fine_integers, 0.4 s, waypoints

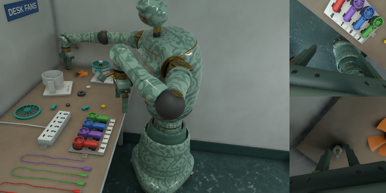R 573 -609 22, 1 0 -100, -59 80 0, 38. L 369 235 205, 0 0 -100, 0 -100 0, 110. Base. Camera 555 994 707, -31 -80 -51, -95 32 7
57328,-60878,2211,-9788,29758,3,3828,36856,23475,20486,31404,27,-24,11000,0,0,0

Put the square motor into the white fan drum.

57345,-60873,2247,-9788,29753,-3,1429,36854,23480,20472,31405,25,-11,11000,12,2,2
